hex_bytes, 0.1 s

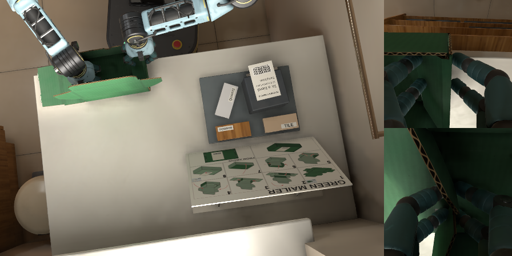R -337 1317 313, 0 100 0, 98 0 19, 0, tips 18 -1 130, 19 13 128, -19 9 129, -19 -6 128. L -154 1287 383, 1 100 -6, 99 0 17, 32, tips 19 11 131, 19 -37 131, -19 -36 131, -19 10 131. Base. Camera 2134, 0 99 12, 100 0 0

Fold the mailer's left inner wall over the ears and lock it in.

800800800800800800FFF800800800800800800800800800800800800800800800800800800EE680077D7C08008E17DC8008DE7CD80073D7AB800800800
